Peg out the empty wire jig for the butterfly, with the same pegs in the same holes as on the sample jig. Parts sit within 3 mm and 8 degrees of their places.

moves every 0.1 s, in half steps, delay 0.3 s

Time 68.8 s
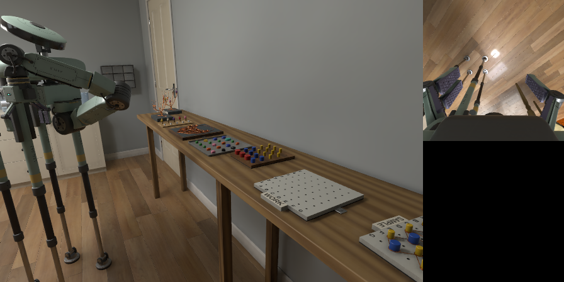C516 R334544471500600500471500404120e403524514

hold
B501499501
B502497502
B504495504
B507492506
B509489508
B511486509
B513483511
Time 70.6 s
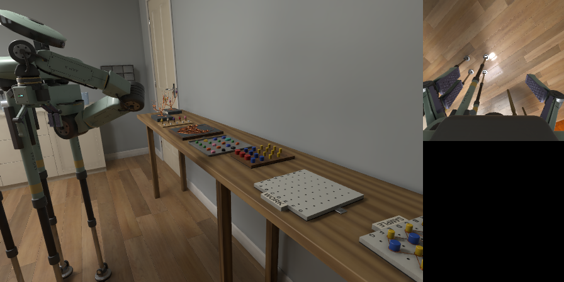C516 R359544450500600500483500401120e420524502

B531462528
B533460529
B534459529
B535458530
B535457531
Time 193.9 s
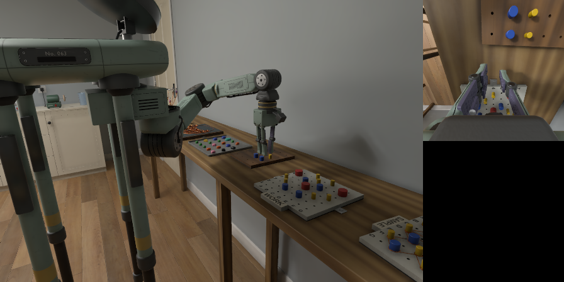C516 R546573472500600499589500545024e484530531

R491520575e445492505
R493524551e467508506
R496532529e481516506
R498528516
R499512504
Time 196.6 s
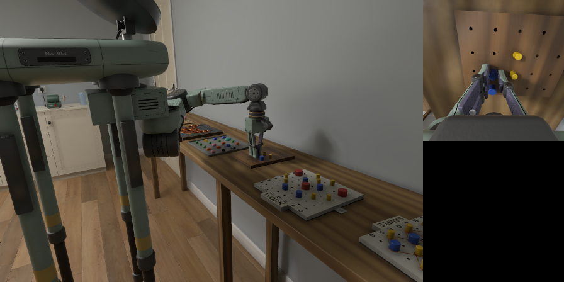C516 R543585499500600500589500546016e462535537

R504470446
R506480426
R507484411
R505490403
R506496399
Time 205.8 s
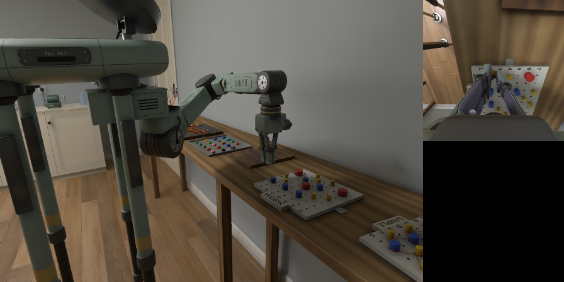C516 R544573444499600500589500545009e499521521

R499530480
R500520493
R500506497
hold
hold
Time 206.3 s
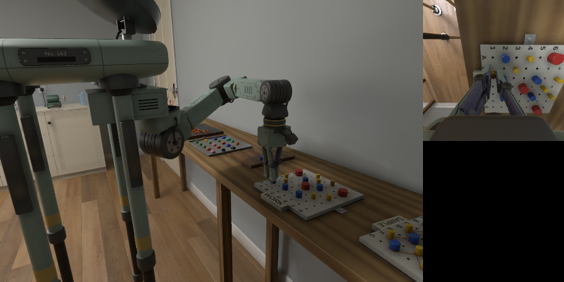C516 R543580429499600500589501545009e511523513

R502508501
R502514501
R500516500
R500516500
R500516500
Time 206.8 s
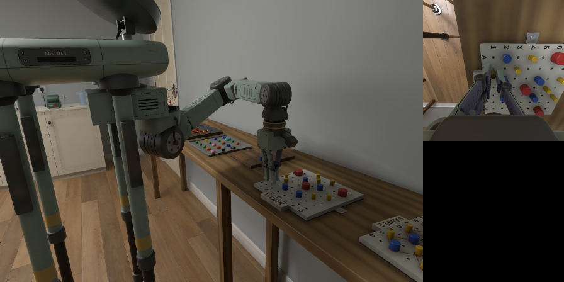C516 R544582429499600499589501545009e511523513

R500516500
hold
hold
R500502500500500500510
R500502500500500500508
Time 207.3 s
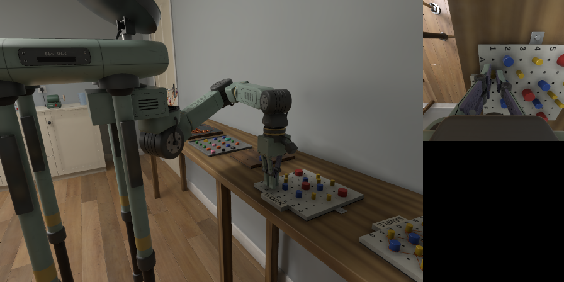C516 R544586429499600499589501545009e512525514

hold
hold
R500496500
R500486500
R500474500
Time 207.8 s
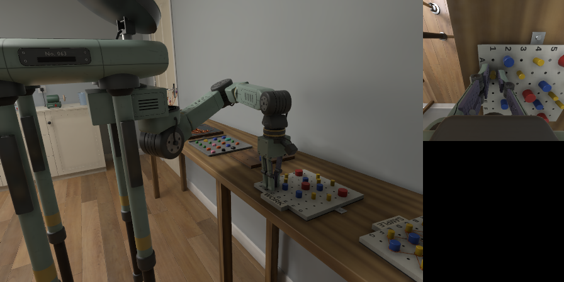C516 R544587429500600499589501545018e512525514

R501464506
R502458514500500500503
R504462530
R505470548
R508480567
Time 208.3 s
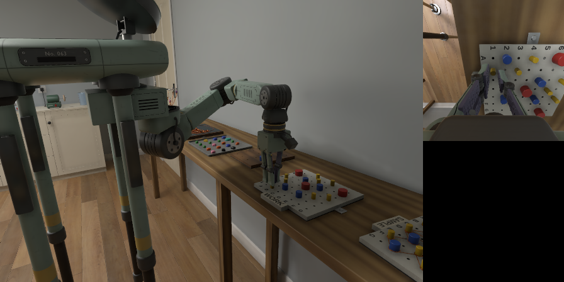C516 R544583429500600499589501545018e511523514

R510486579
R512490587
R512492590
R511498591
R510500593
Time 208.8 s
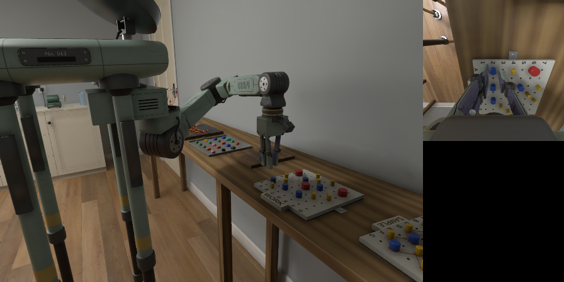C516 R545574444500600499589501545021e500524522

R509500590
R511500591e441492517
R511502591e446484511
R511500591
R511504589
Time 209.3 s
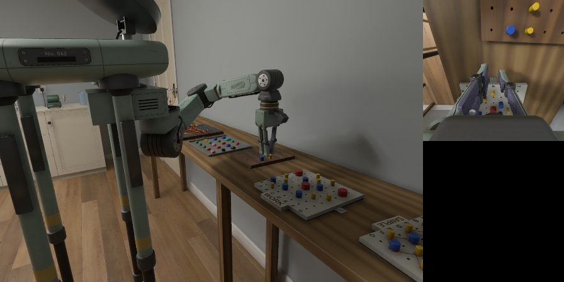C516 R548573469500600499589501545021e485531531

R511510581
R509518570
R506524553e478500504
R504530535e478484499
R502530518e488490499
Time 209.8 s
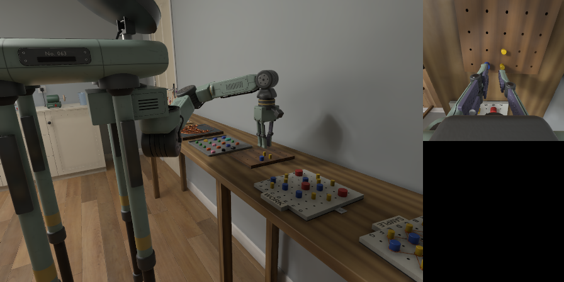C516 R551574494500600499589501545021e473532535

R500518507
hold
hold
R501500498
hold
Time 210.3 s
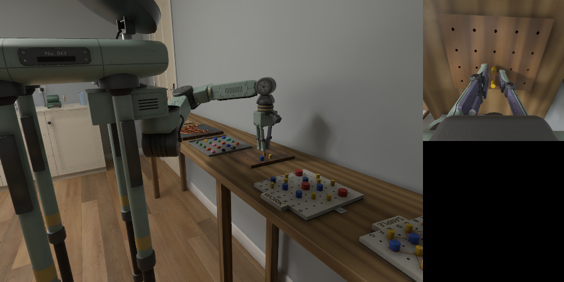C516 R552581503500600499589501545021e469532535

hold
R502512501
R502524501
R503526500
R500520500
R500510500
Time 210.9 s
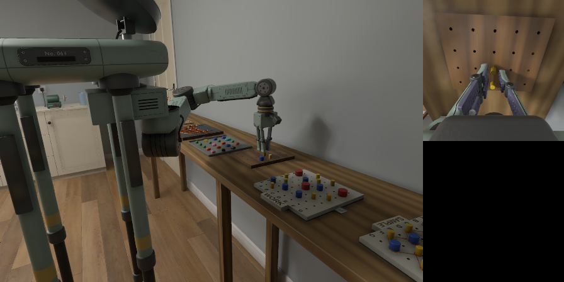C516 R552583503500600500589500545021e469532535

hold
hold
R500500500500500500479
hold
hold
hold
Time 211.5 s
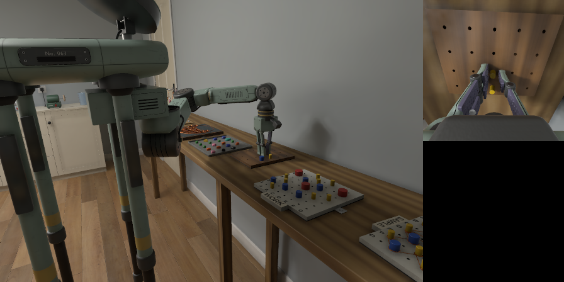C516 R553586503500600499589500545021e469534536

hold
hold
hold
hold
R500486500
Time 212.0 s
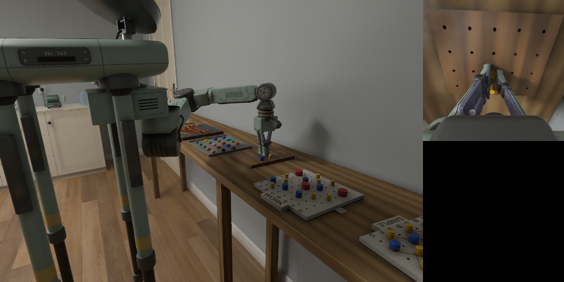C516 R553586503500600500589500545010e469534536

R500472500
R501462496
R499458487
R500462468
R499470450
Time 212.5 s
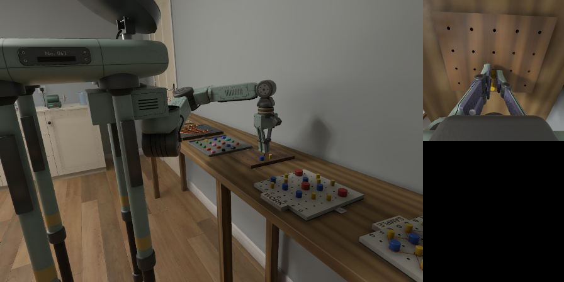C516 R552582503500600499589500545009e469533535

R497478432
R496484416
R497492412
R497496407
R498498406
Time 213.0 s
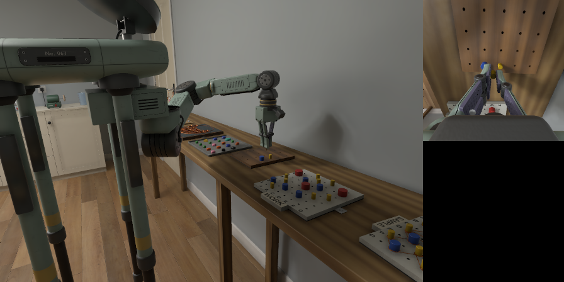C516 R552574490500600500589500545009e473527533

R497498404
R496498409e559498476
R497500407e569512475
R497502404e568502467
R497500407e563492459
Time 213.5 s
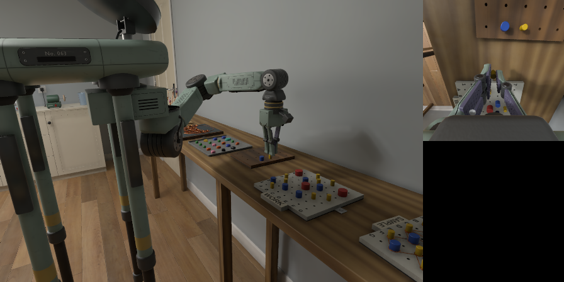C516 R552573466500600500589500545009e486521527

R496500409e573512459
R497504407e574514455
R498508410e564498448
R497510412
R498516427e549502452
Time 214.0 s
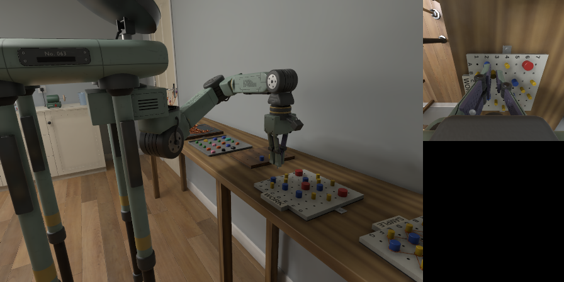C516 R550573438499600500589501545009e505522517

R498524444e547530465
R498530462e538538478
R499532480
R500520493
hold
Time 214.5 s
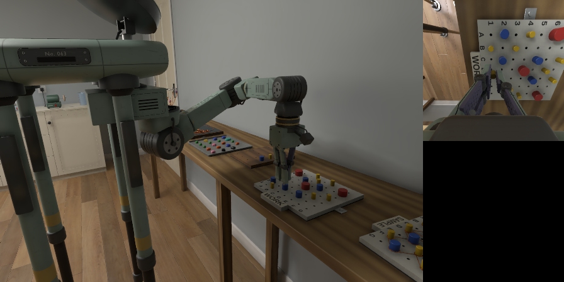C516 R550577418499600500589501545009e521523504

hold
hold
R500506500
R500514500
R500516500
R499514502
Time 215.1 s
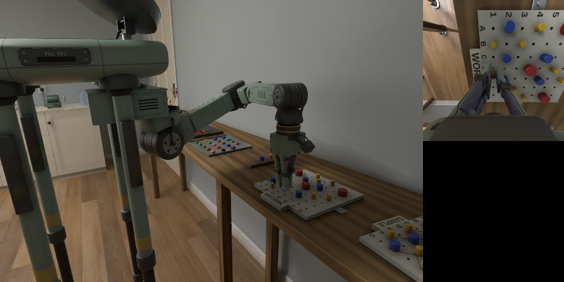C516 R550581416499600499589501545009e524527503

R499516502
R500516500
R500510500
hold
hold
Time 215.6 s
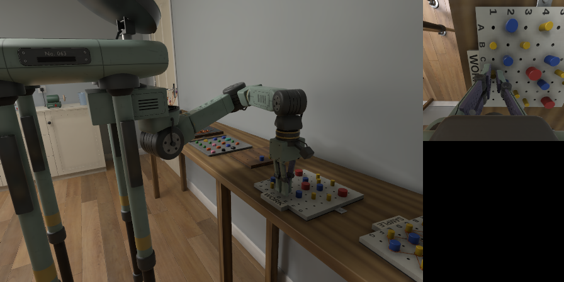C516 R550586416499600499589501545009e524528503

R500502500500500500510
R500502500500500500508
hold
hold
R500492500
R502478501
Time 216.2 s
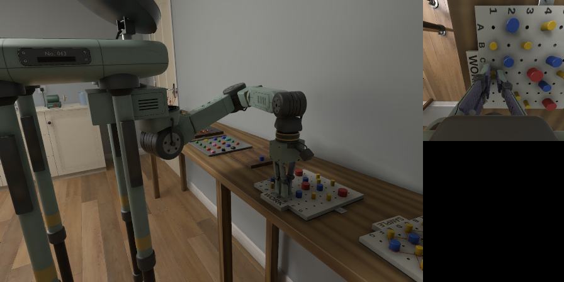C516 R550586416500600499589501545015e524529503

R502466504
R500460507
R502460521500500500503
R505468541
R505476562
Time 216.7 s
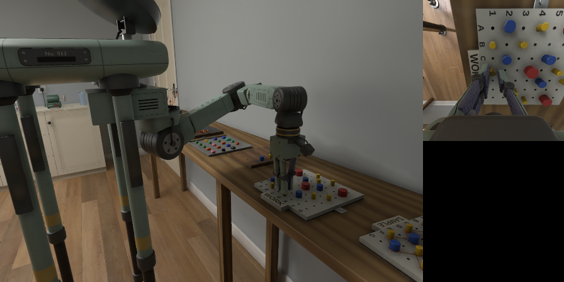C516 R550582417500600499589501545018e523527503

R506482578
R508488589
R509492595
R509496595
R509498595
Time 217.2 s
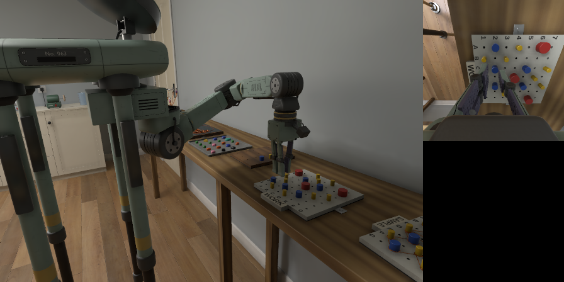C516 R551574430500600499589501545021e515526512

R509500595e435494537
R509500595e434488531
R507500593
R508502596
R509504595e444488517
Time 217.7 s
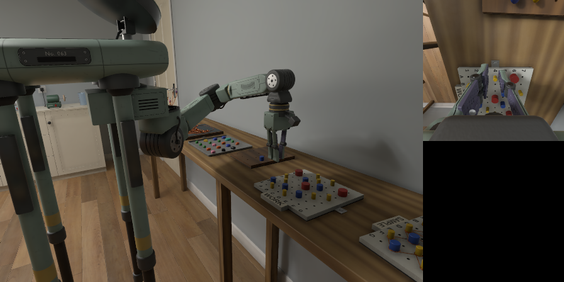C516 R553573456500600499589501545021e497530525

R508508592e445480512
R506512581e462502512
R507520566
R505526548
R500532527
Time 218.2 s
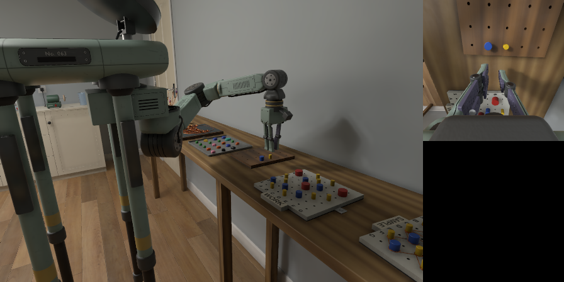C516 R555574482500600499589501545021e481529532

R501528513
R502514504
hold
hold
R500510500
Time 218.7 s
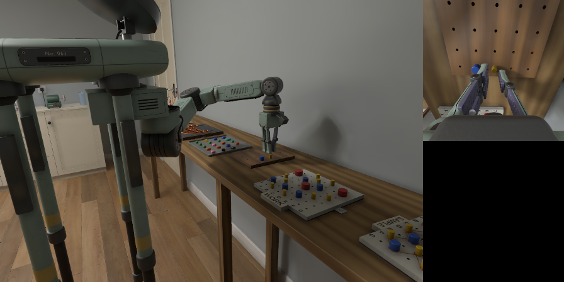C516 R556581494500600499589501545021e477534534

R503522500
R503524500
R500520500
R500512500
hold
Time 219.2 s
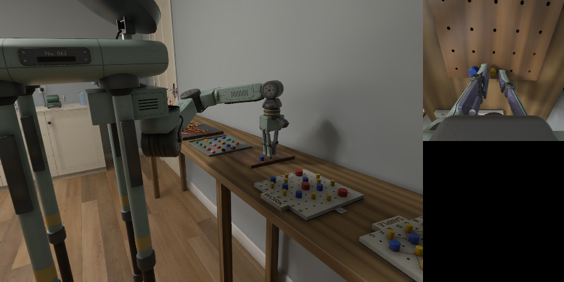C516 R557584494500600499589501545021e477535534

R500500500
R500500500500500500479
hold
hold
hold
hold
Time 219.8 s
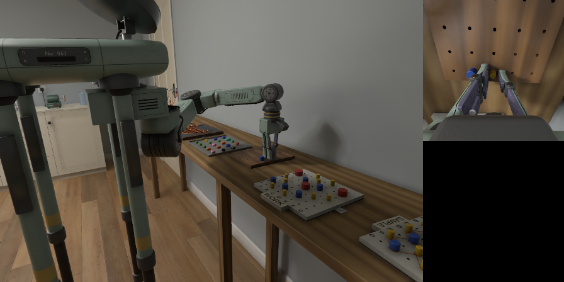C516 R557586494500600499589500545020e477537535

hold
hold
hold
R500486500
R500472500
